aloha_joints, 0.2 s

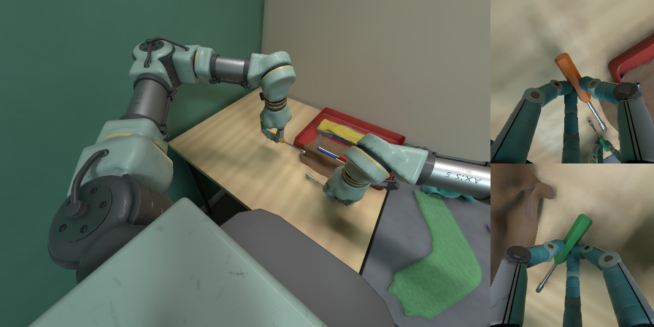R joints 95 15 -100 114 -138 101 72, 462 -9 24, 29 -2 -96, -96 4 -29, 7, tips 0 -20 146, 5 5 147, -6 5 146. L joints 103 52 -99 116 -125 98 34, 498 253 89, 25 0 -97, 97 -1 25, 7, tips 0 19 146, 6 -5 147, -6 -6 146. Torso joints 251. Base. Camera 85 51 482, 49 41 -77, 64 -77 0
[1.794, 0.908, -1.721, 2.024, -2.189, 1.711, 0.593, 0.05, 0.000, 0.019, 0.146, 0.006, -0.005, 0.147, -0.006, -0.006, 0.146, 1.654, 0.255, -1.750, 1.986, -2.403, 1.767, 1.264, 0.05, 0.000, -0.020, 0.146, 0.005, 0.005, 0.147, -0.006, 0.005, 0.146, 0.251, 0.000, 0.000, 0.000]

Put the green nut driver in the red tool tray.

[1.794, 0.908, -1.721, 2.025, -2.189, 1.711, 0.594, 0.03, 0.000, 0.007, 0.140, -0.010, 0.006, 0.135, 0.009, 0.006, 0.135, 1.677, 0.259, -1.731, 1.984, -2.375, 1.777, 1.247, 0.02, 0.000, -0.007, 0.141, -0.011, -0.007, 0.135, 0.009, -0.005, 0.136, 0.251, 0.000, 0.000, 0.000]
